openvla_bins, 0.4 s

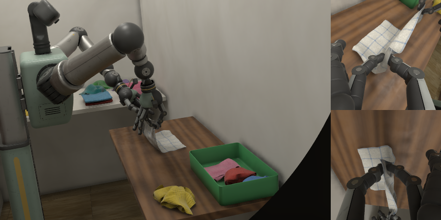R -36 56 1834, 20 91 36, -93 29 -21, 0, tips 0 -9 146, 23 78 145, 0 8 148, -23 89 140. L -107 7 2043, 61 66 -43, -65 11 -75, 0, tips 0 7 145, 23 -78 145, 0 -7 149, -23 -88 141. Base. Camera 686, -9 -96 -27

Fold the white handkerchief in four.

141 143 142 126 122 143 0 128 128 128 128 128 128 128 128 128 128 128 128 139 143 140 129 115 128 0 128 128 128 128 128 128 128 128 128 128 128 128 128 128 128
